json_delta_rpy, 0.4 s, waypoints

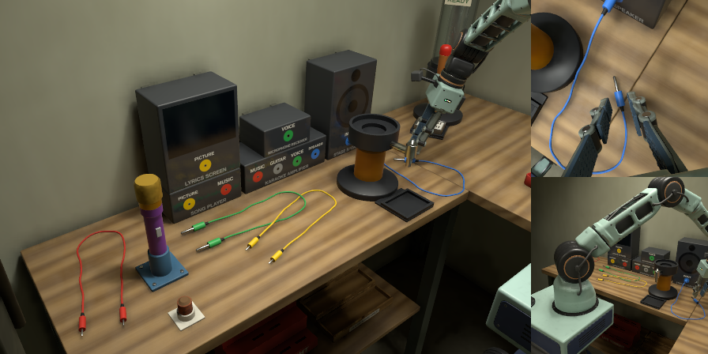R 575 -278 61, 21 22 -95, 73 -69 0, 29. Base. Camera -98 719 671, 68 -50 -53, -59 -81 -1

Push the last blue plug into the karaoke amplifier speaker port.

{"arm": {"position": {"x": -1.2, "y": 0.9, "z": -40.0}, "rotation": {"roll": 0.0, "pitch": 0.0, "yaw": -0.7}}, "base": {"forward": -0.1, "left": 0.0, "turn_left": 0.0}}
